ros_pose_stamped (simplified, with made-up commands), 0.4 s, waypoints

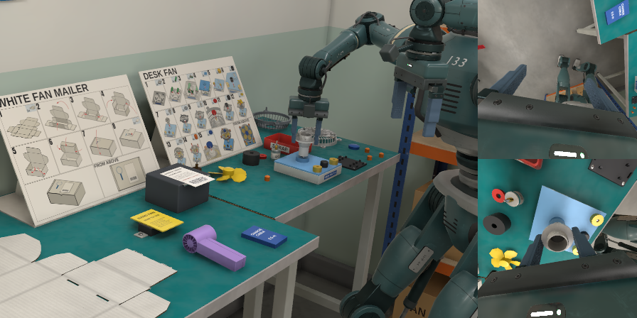R 268 -386 99, -1 -1 -100, -95 32 1, 54. L 328 256 345, 0 0 -100, 0 -100 0, 110. Base. Camera 1019 1368 679, -29 -90 -33, -96 28 8
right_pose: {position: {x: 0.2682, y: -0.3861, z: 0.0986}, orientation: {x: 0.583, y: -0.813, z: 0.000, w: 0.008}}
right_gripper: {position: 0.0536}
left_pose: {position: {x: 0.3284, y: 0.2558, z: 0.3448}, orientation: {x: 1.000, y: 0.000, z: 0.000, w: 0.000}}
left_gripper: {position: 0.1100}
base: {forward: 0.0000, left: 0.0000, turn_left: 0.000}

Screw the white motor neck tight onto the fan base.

right_pose: {position: {x: 0.2688, y: -0.3851, z: 0.0984}, orientation: {x: 0.152, y: -0.988, z: 0.001, w: 0.005}}
right_gripper: {position: 0.0437}
left_pose: {position: {x: 0.3288, y: 0.2560, z: 0.3446}, orientation: {x: 1.000, y: 0.000, z: 0.000, w: 0.000}}
base: {forward: 0.0005, left: -0.0001, turn_left: 0.000}
